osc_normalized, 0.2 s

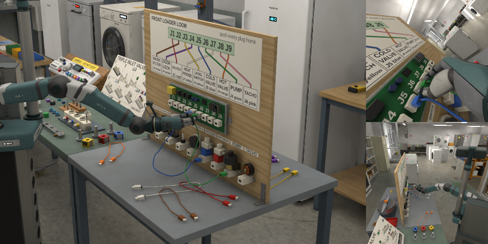R 153 877 256, -48 87 10, 87 48 0, 12, tips 16 28 125, 15 66 126, 6 43 76. Base. Camera 2333 712 995, -94 5 -33, 6 100 -1

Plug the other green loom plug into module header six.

[0.039, -0.075, -0.010, 0.000, 0.000, 0.000, 0.50, 0.005, -0.036, -0.005, 0.000, 0.028, 0.001, 0.001, 0.006, -0.001, 0.000, 0.000, 0.000]
